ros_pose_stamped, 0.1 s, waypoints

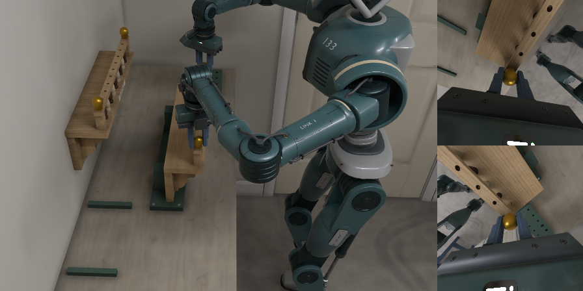R 453 -248 240, -1 0 -100, 87 -50 0, 27. L 450 143 240, 0 0 -100, -96 -28 0, 27. Base. Camera 376 1170 1094, 1 -77 -64, -100 -3 2
right_pose: {position: {x: 0.4526, y: -0.2480, z: 0.2400}, orientation: {x: -0.865, y: -0.502, z: 0.004, w: 0.000}}
right_gripper: {position: 0.0270}
left_pose: {position: {x: 0.4501, y: 0.1432, z: 0.2398}, orientation: {x: 0.800, y: -0.600, z: 0.001, w: 0.001}}
left_gripper: {position: 0.0266}
base: {forward: 0.0000, left: 0.0000, turn_left: 0.000}

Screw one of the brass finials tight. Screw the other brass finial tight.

right_pose: {position: {x: 0.4526, y: -0.2481, z: 0.2380}, orientation: {x: -0.981, y: -0.193, z: 0.001, w: -0.001}}
right_gripper: {position: 0.0000}
left_pose: {position: {x: 0.4502, y: 0.1432, z: 0.2398}, orientation: {x: 0.600, y: -0.800, z: 0.001, w: 0.001}}
left_gripper: {position: 0.0000}
base: {forward: 0.0000, left: 0.0003, turn_left: -0.001}
